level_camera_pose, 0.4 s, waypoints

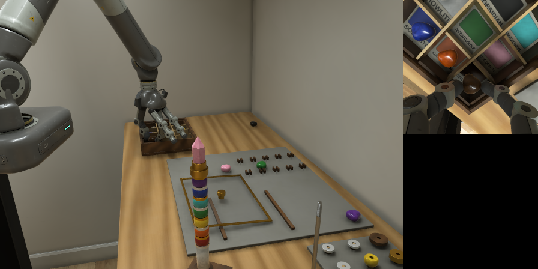R -200 424 1158, -2 100 -3, 84 0 -55, 29, tips 0 -25 175, 30 126 155, 0 27 180, -30 126 155. Base. Camera 486, -1 35 94, 100 3 0
R450606540498600497584500445029t500500500i500500500m500500500r500500500 B500500500

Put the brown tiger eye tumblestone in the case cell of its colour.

R450606540498600497584500445034t500498500m500503500
